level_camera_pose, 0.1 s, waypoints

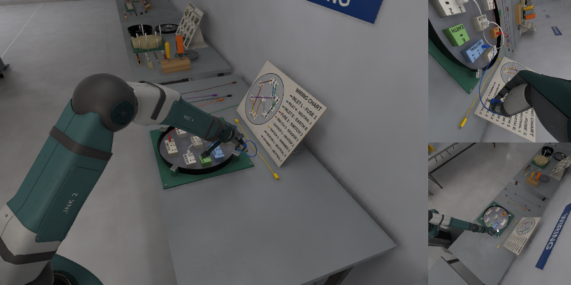R 111 615 705, 67 74 2, -8 5 100, 1, tips 17 35 125, 16 59 125, 7 45 64. Base. Camera 766, 0 65 76, 100 0 0
R528654426567574502492505600001t500500500i500500500m500500500 B500500500

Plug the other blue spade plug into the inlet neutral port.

R524654434567574501493504600000t501511497i501491497m500500499
